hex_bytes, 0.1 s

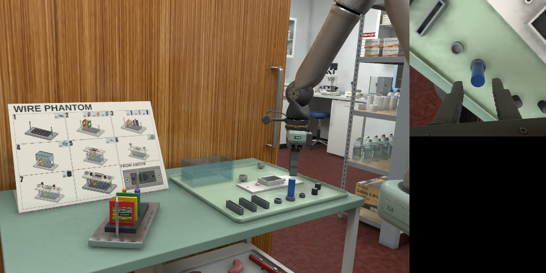R 269 284 997, 0 100 0, 17 0 98, 36. Base. Camera 1242, 1 19 98, 100 -4 0

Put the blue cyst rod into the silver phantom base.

7FE801821800800800ACD800800800
